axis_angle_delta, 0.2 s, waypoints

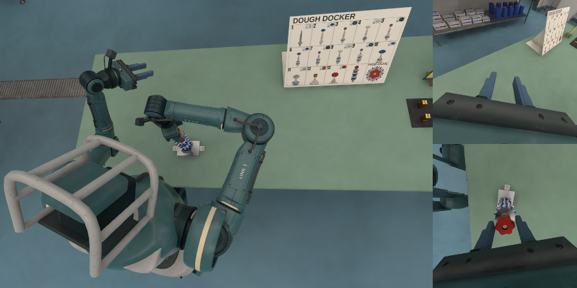R 341 33 205, -1 0 -100, 82 58 -1, 44. L 534 202 272, 71 -44 -55, -54 -84 -1, 36. Base. Camera 101 -316 1074, 26 21 -94, 29 -95 -13

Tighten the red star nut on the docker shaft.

right position: 0.0 0.0 0.0; rotation: 0.02 0.00 1.00 28.5
left position: 0.1 0.0 0.1
base: 0.0 0.0 0.1
